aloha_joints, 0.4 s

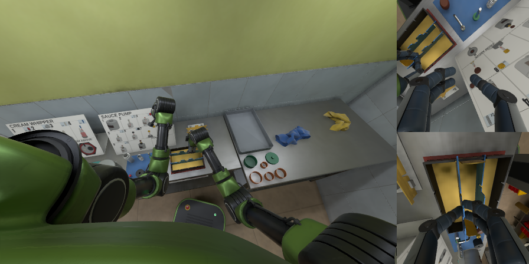R joints -41 14 89 2 -69 -158, 448 152 88, -23 16 -96, -90 -41 14, 0, tips 0 -6 144, 12 7 146, -12 7 146. L joints 4 10 119 -37 -104 -133, 501 318 225, 0 0 -100, 37 93 0, 26, tips 0 22 145, 12 -21 146, -12 -21 146. Torso joints 728. Base. Camera 102 17 880, 53 12 -84, 22 -98 0
[0.078, 0.170, 2.070, -0.637, -1.821, -2.324, 0.20, 0.000, 0.022, 0.145, 0.012, -0.021, 0.146, -0.012, -0.021, 0.146, -0.714, 0.239, 1.554, 0.034, -1.197, -2.758, 0.00, 0.000, -0.006, 0.144, 0.012, 0.007, 0.146, -0.012, 0.007, 0.146, 0.728, 0.000, 0.000, 0.000]

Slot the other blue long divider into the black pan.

[0.077, 0.170, 2.070, -0.637, -1.821, -2.324, 0.21, 0.000, 0.022, 0.146, 0.012, -0.021, 0.146, -0.012, -0.021, 0.146, -0.723, 0.239, 1.537, 0.005, -1.184, -2.755, 0.00, 0.000, 0.016, 0.131, 0.012, -0.013, 0.135, -0.012, -0.013, 0.135, 0.728, 0.000, 0.000, 0.000]
